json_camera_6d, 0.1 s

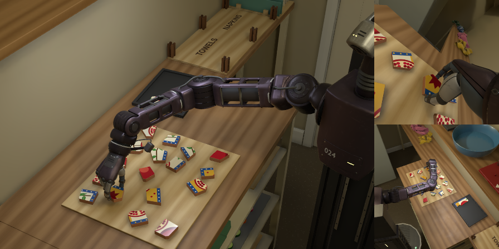R -207 192 1541, 0 80 61, -53 51 -67, 29, tips 13 9 105, 13 65 105, 5 37 55, -8 33 49, -18 33 45. Base. Camera 1138, 1 -80 -60
{"arm": {"position": [-0.207, 0.192, 1.541], "rotation": [0.847, 0.323, -0.422, -0.532, 0.513, -0.674], "gripper": 0.029, "thumb": [0.013, 0.009, 0.105], "index": [0.013, 0.065, 0.105], "middle": [0.005, 0.037, 0.055], "ring": [-0.008, 0.033, 0.049], "little": [-0.018, 0.033, 0.045]}, "base": [0.000, 0.000, 0.000]}

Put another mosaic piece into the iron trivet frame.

{"arm": {"position": [-0.184, 0.153, 1.588], "rotation": [0.736, 0.410, -0.539, -0.677, 0.446, -0.586], "gripper": 0.014, "thumb": [0.014, 0.023, 0.103], "index": [0.014, 0.053, 0.104], "middle": [0.005, 0.037, 0.054], "ring": [-0.008, 0.034, 0.048], "little": [-0.018, 0.034, 0.043]}, "base": [0.000, 0.000, 0.000]}
